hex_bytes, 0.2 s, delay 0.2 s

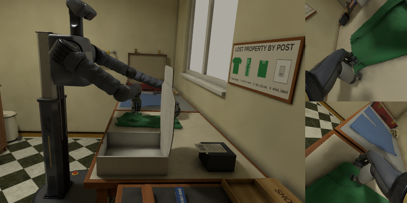R -121 426 1403, 0 100 -6, -7 6 100, 35, tips 15 22 125, 21 72 125, 4 72 125, -12 73 122, -28 75 109. L 161 425 1374, 17 98 -4, -24 8 97, 36, tips 15 -21 124, 21 -72 125, 4 -73 125, -12 -72 122, -28 -75 109. Base. Camera 442, 1 23 97, 100 -5 0

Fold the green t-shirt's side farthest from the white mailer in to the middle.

8017FC802800800800A2380080080080080080080080080080080080080080080080080680D8008008009EF800800800800800800800800800800800800800800800800800800
